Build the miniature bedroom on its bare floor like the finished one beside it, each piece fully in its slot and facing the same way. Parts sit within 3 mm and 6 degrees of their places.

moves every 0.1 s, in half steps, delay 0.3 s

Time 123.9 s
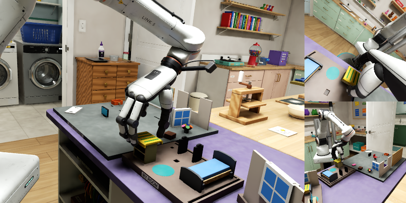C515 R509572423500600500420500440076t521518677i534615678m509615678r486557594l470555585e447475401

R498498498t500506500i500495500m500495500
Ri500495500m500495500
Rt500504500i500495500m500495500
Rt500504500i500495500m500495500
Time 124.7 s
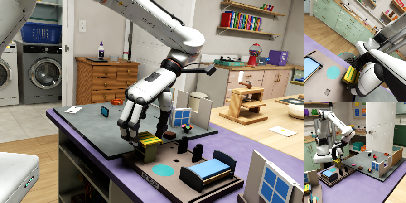C515 R509573423500600500420500440060t521525677i534607678m509607678r486557594l470555585e447475401

Rt501508499i500497499m500498499r500500496l501500496
R498496498m500497499
R498484498t501508499i499496500m500496499r500500496l501501496
R498470498r500500496l501501496
R498464498r500501496
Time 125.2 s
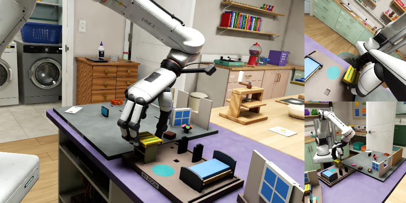C515 R509573423500600500420500440059t521526677i534606678m509606678r486557591l470555582e447475401

R498468498r500501496l500501497
R498478498t500507499r500501496l500501497
R498488498
R498494498r500501496l500501497
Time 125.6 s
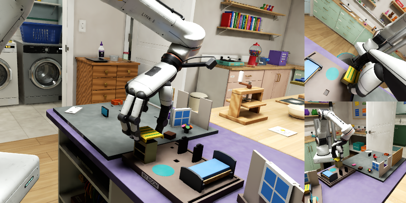C515 R509567423500600500420500440058t522526677i533606678m509606678r486557586l470557578e445473400

hold
hold
Rr499502498l500501499
hold
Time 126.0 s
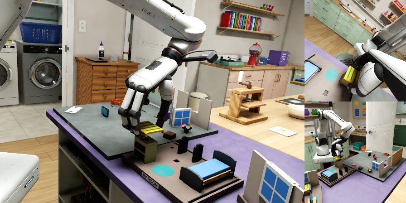C515 R509564423500600500420500440058t521526677i533606678m509606678r486558582l469558574e445473400

hold
R500480496500496500500r500502499
R505462494500490500500
R513470489500480500500
R524490482500470500500
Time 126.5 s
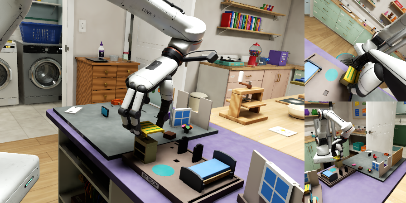C515 R509563423500600500421500439058t521526677i533606678m509606678r486560580l469559573e444473400

R528504481498464500500
R528506479498464500500
R528506479500462500500
R528506479500462498500
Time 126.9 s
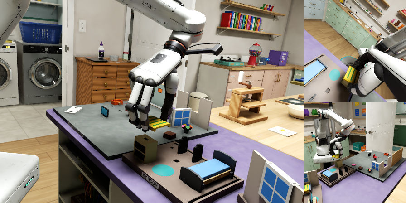C515 R514560420500600500435500424058t521526677i533606678m509606678r486561579l469559573e444473400

R528506481498464498500
R528506481498462498500
R528506479500462498500
R529504477500462498500
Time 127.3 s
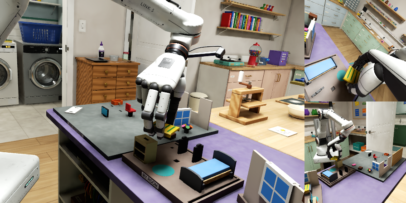C515 R520562416499600499459499409058t521526677i533606678m509606678r486561579l469559573e443472399

R528504479500464496500
R526506479500464496500
R526506479500464498500
R528504479500462498500
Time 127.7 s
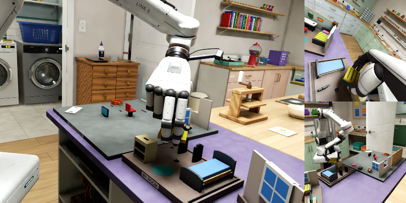C515 R527563411500600499486499401058t521526677i533606678m509606678r486561579l469559573e440470397

R528504479500462498500
R526506479500464496500
R526506479500464496500
R528506479500464498500
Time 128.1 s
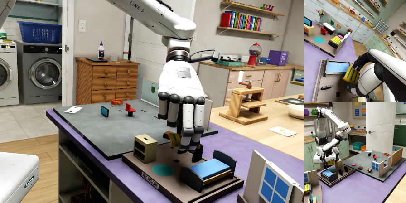C515 R534565407500600499515499401058t521526677i533606678m509606678r486561579l469559573e437468394

R528504479500462498500
R526506479500464496500
R526510481500466496500
R522516482502470496500
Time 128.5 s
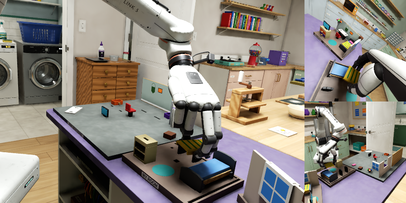C515 R540567403500600499542499409058t521526677i533606678m509606678r486561579l469559573e434466391

R513524487502480498500
R505526492500490498500
R500522496
R498510498
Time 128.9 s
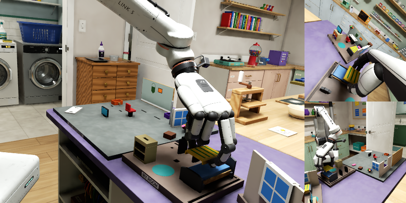C515 R545571399501600500561500421058t521526677i533606678m509606678r486561579l469559573e432465388

R498504498
hold
hold
hold
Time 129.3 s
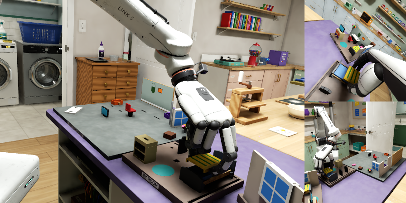C515 R546574399502600500562499422058t521526677i533606678m509606678r486561579l469559573e433465389

R498506498
R498516498
R498514498
R498506498
R498504498
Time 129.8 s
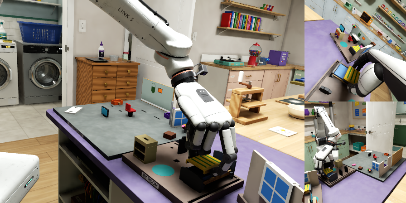C515 R546576399502600500562499422058t521526677i533606678m509606678r486561579l469559573e434466389

R498508498
R498510500
R498508500
R498504498
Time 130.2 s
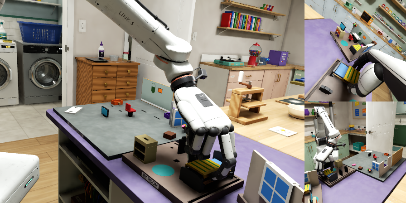C515 R546578399502600500562499422058t521526677i533606678m509606678r486561579l469559573e435466389

hold
hold
hold
Rt500504500i500498500m500498500
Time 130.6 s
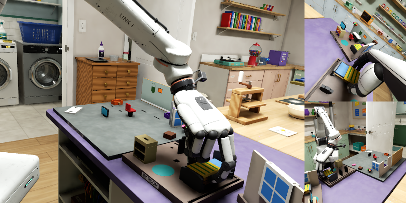C515 R546580399502600500562499422058t521526677i533606678m509606678r486561579l469559573e435466389

R498500500t500499500i500499500m500499500
Ri500501500m500501500
Rt500498500i500502500m500502500
Rt500498500i500503500m500503500
Rt500497500i500503500m500503500
R498498498t500495500i500507500m500506500r500498505l501498503
Ri500505500l501497505
Rr500497510l501497508
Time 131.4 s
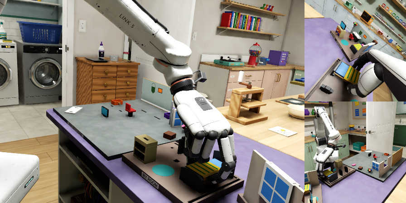C515 R546580399502600500562499422064t521523677i534608678m509608678r486561579l469559573e435466389

hold
R498490498m500501500r500500505l500500504
R498476498r500500503l500500502
R498456500r500500503l501500503
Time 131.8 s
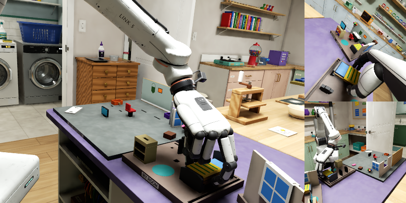C515 R546580399502600500562499422073t521519677i534614678m509614678r486558587l469556579e435466389

R498440500l501500502
R500426500r500499502l501500502
R498420498
R498426498
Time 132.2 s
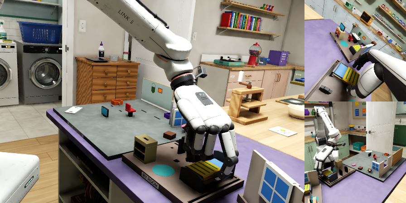C515 R545574399502600500562499422074t521519677i534614678m509614678r486558592l470556583e432465388

R498444498
R500470498
R500486498
hold
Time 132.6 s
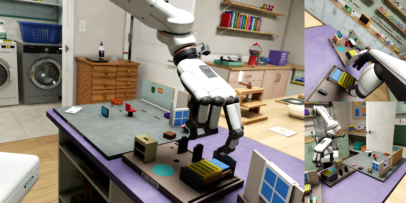C515 R545558399502600500562499422074t521519677i534614678m509614678r486557594l470556584e427463386

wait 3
Ri500501500
Rt500496501i499506501m500493498
Rt500486502i495515502m498475484
Rt500476501i493527500m498456459
Rt500473498i492525497m500457440
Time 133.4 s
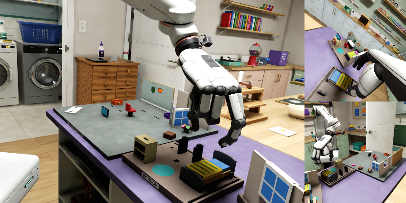C515 R546555399502600500562499422074t521519677i534614678m509614678r486557594l470556584e427463386

Rt500480496i492516496m501478450
Ri497508497m501492476
Ri497504499m501499489
hold
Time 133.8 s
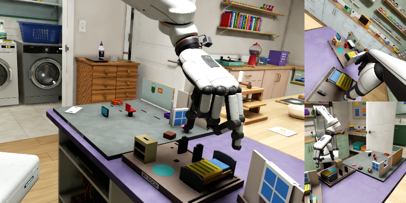C515 R546555399502600500562499422091t521491677i526643678m507565625r486557594l470556584e427463386

Ri499500500
hold
R496492502t501511502i500489502
R489476507t501516502i500484502
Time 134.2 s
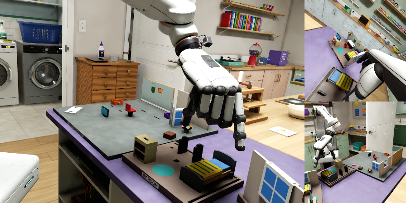C515 R546555399502600500562499422099t521485675i521649676m509562606r486557594l470556584e427463386

R476468522500496500500t500517501i499484501
R453482547500490500500t500512500i500488500
R433504567500488500500t500511500i500489500
R424516576500486500500t500513500i500488500
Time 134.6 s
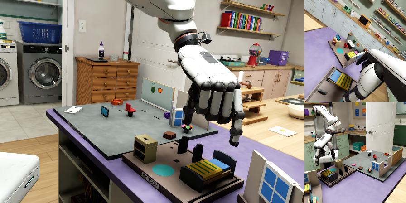C515 R543551401502600500563499422076t522500677i521632678m509562606r486557594l470556584e424462386

R424518576500486500500t500513500i500488500
R424518574502486502500t500510498i500488494
R424518574502486502500t500509494i500488487
R424518576502484502500t500509487i502488479
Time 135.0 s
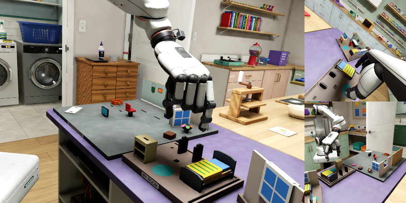C515 R528554418503600499570497429054t522515677i521618678m509562606r486557594l470556584e416461385

R426520577502484502500t501509484i501495490
R423520578502484502500t500503492i501497492
R424520576502486504500t501505490
R424518576502486504500t501504496i501497497
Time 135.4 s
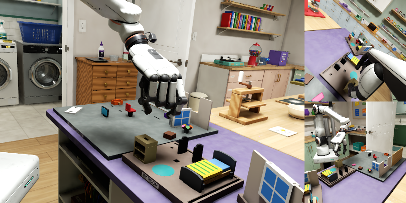C515 R512558435503600499578497437033t522528664i523602659m509562606r486557594l470556584e411460384

R426518577502484502500t502502496i500499499
R426520577502484502500t501500499
R426520577502486502500t501500498
R423520578502486502500t499501498
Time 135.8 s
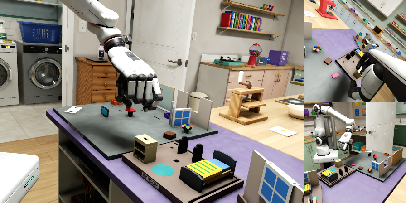C515 R496562452503600499584497446027t524533657i523600657m509562606r486557594l470556584e409460386

R424518576502484504500
R426518577502484504500t499500500
R425520579502484502500
R425520579502486502500
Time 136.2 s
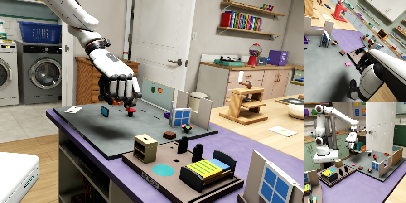C515 R480567469503600499590497456027t523533654i523600656m509562606r486557594l470556584e409461392

R423520578502486502500
R426520577502484502500
R425520579502484502500
R425518579502484504500
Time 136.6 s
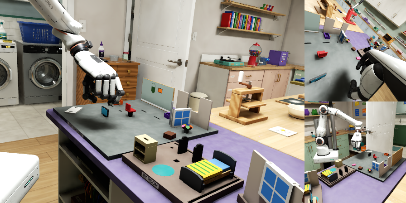C515 R463571486503600499594497465027t523533655i523600656m509562606r486557594l470556584e408463402

R425518579502486504500
R426520577502486502500
R428522577504484502500
R434526570504486502500
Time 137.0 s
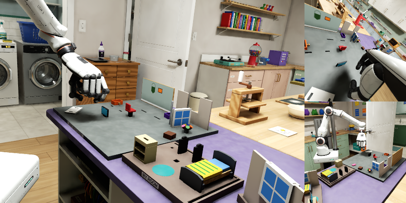C515 R447575503502600499597498476027t523533655i523600656m509562606r486557594l470556584e405467414

R446530557502488502500
R468532533
R489526513
R500518502
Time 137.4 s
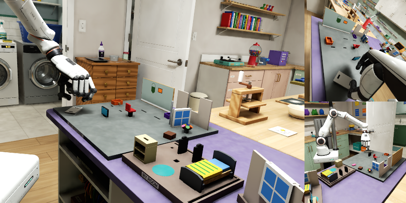C515 R433581518502600499599498486027t523533655i523600656m509562606r486557594l470556584e401474425

R502510500
hold
hold
hold
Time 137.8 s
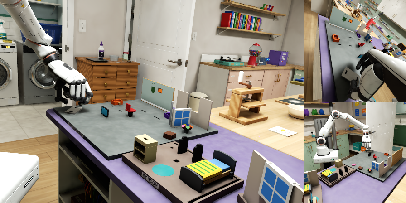C515 R431585520502600499599498487027t523533655i523600656m509562606r486557594l470556584e400475427

hold
hold
R502500498
R504500498
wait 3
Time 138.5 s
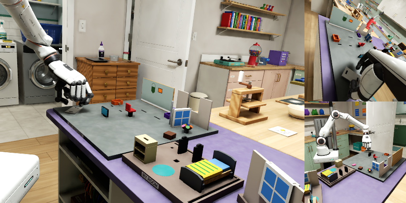C515 R431586520501600500599499487027t523533655i523600656m509562606r486557594l470556584e401475427

R500510498500498500500
R500520496
R500526496
R500524498
hold
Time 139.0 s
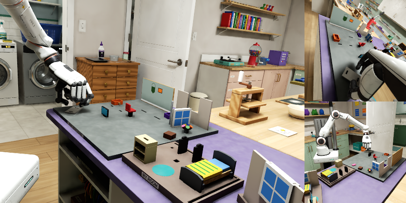C515 R432588520501600499599499488027t523533655i523600656m509562606r486557594l470556584e401476428

R500504498
hold
Rt501505500i500497500
Rt501507500i501495500
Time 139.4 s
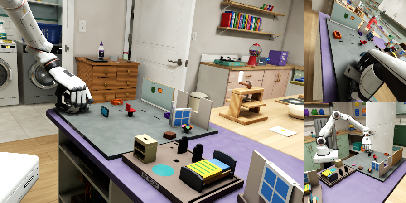C515 R431592520501600500599499488027t523533655i523600656m509562606r486557594l470556584e401477429

hold
Ri500495500
Rt500499499i500498499m500500499
Rt500502498i500497498m500500496r500501497l500500497
R500496498m500499495r500500496l501500496
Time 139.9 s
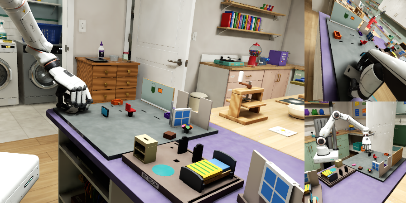C515 R431591520501600500599499488020t524538655i524597657m509562606r486557594l470556584e401477429

R500484498t500504499i500497499m500500495r500500496
R500470498t500505499i500496499m500500495r500500496l501501496
R500464498m500500496r500500496
R502468500m500500496r500500496l501501497
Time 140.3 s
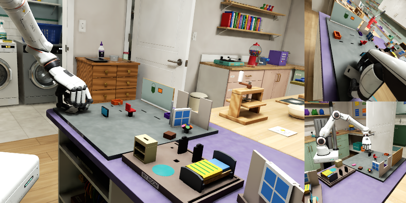C515 R431590520501600500599499488020t524537654i524596656m509562601r486557590l470556581e401476429

R502478500i501495499m500500496r499501496l500501497
R500488498m500500496r499501496l500501497
Rm500500496r500501496l500501497
R500498498m500501496r500501497l500501497
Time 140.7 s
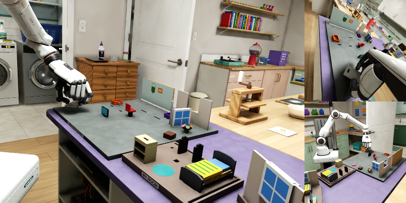C515 R432584520501600500599499488020t524537654i524596656m509562595r486557585l470557577e401475426

hold
Rm500502498r499502498l500501498
R502496498
R507480495
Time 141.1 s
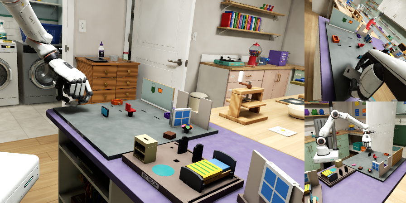C515 R431584520501600500599499488021t524537655i524596657m509563590r486558581l469559573e401475426

R516464486502496500500t501504499m500500499r500502499
R542464464502490498500
R568474445502486498500
R581484434502486500500
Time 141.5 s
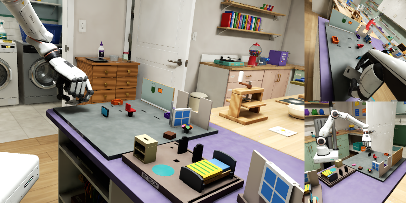C515 R433580519501600500599499489021t524537655i524596657m509564589r486560580l469559572e401473423

R584488430502484500500
R586490429502482498500
R586490429502484498500
R586492431502484498500
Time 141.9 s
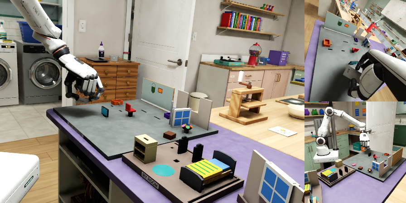C515 R449576506501600502600499500021t524537655i524596657m509564589r486561579l469559572e406465408

R583492432502484498500
R584490430502484498500
R586488429502484498500
R586490429502484498500
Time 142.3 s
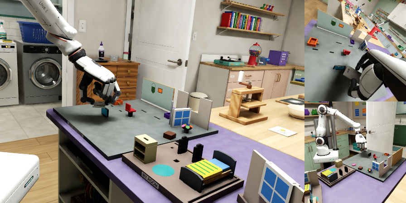C515 R468575491501600503599499514021t524537655i524596657m509564589r486561579l469559572e408461393

R583490432502484498500
R586490431502484498500
R583490432502484496500
R577490438502486496500
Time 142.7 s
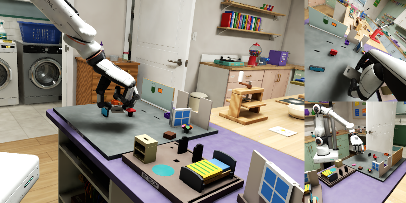C515 R486573476500600505596499527021t524537655i524596657m509564589r486561579l469559572e407460383

R570490443502488498500
R568490447500488498500
R564492448500490498500
R560494450500490498500
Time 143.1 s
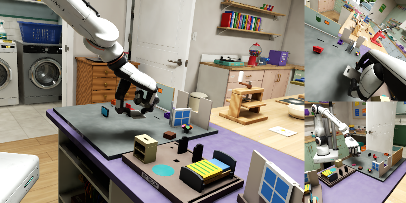C515 R505571461499600507592498539021t524537655i524596657m509564589r486561579l469559572e407460380

R557492452502490498500
R555492451502490498500
R557494452500488498500
R562492448500488498500
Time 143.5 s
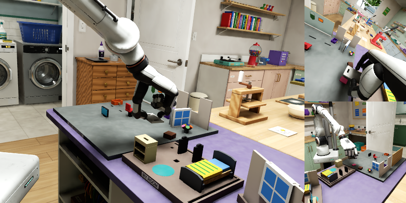C515 R516570453499600507589498546021t524537655i524596657m509564589r486561579l469559572e411460381

R571492441502486498500
R575494435502484500500
R573502437500486500500
R560510450500488498500
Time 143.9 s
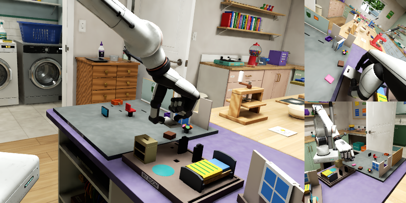C515 R530569441498600508584497554021t524537655i524596657m509564589r486561579l469559572e419461382

R533520471
R511522487500498498500
R500516496
R498508500
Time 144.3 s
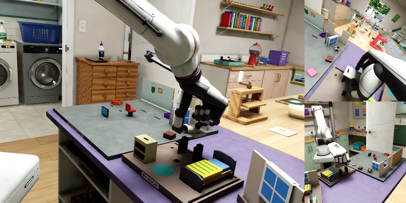C515 R543571431497600509579497561021t524537655i524596657m509564589r486561579l469559572e430464382

hold
hold
hold
hold
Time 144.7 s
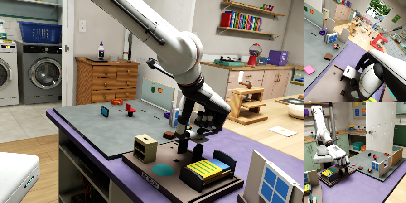C515 R543574431498600509579496561021t524537655i524596657m509564589r486561579l469559572e432464383

hold
R494498497
hold
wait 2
R498502498502498502500
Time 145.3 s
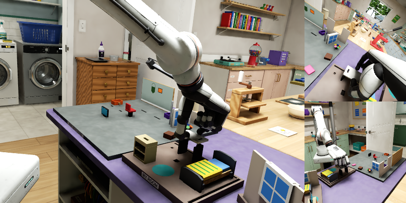C515 R543574431498600509579496561021t524537655i524596657m509564589r486561579l469559572e431464382

R498506498
R498506498
R498504500
hold
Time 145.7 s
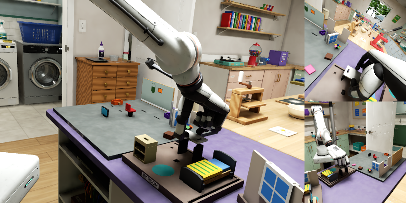C515 R542574431497600509578497562021t524537655i524596657m509564589r486561579l469559572e432464382

R498502498
R498504498
R498506498
R498508500
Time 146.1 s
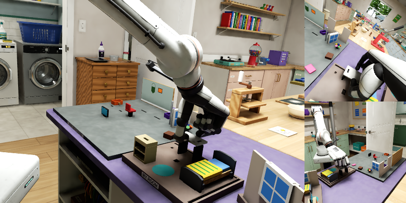C515 R543575431497599509578497562021t524537655i524596657m509564589r486561579l469559572e432465382

R498508500
hold
hold
hold
